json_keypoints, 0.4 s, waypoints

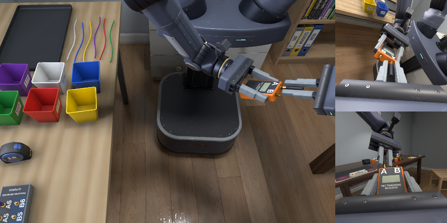R 438 87 188, 57 82 6, 82 -57 0, 60. L 450 132 213, -48 -69 -55, -87 29 40, 16. Camera 882 -180 733, -55 0 -83, -3 100 2
{"right": {"points": [368.9, -11.2, 181.1, 405.0, 109.7, 187.8, 470.2, 64.1, 188.1]}, "left": {"points": [506.9, 214.7, 278.3, 434.2, 137.3, 219.7, 465.3, 127.0, 205.5]}}

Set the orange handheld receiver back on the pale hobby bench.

{"right": {"points": [368.9, -11.1, 181.2, 409.2, 107.0, 188.0, 466.2, 67.0, 188.2]}, "left": {"points": [506.7, 214.6, 277.7, 438.0, 144.4, 206.4, 460.8, 119.4, 218.1]}}
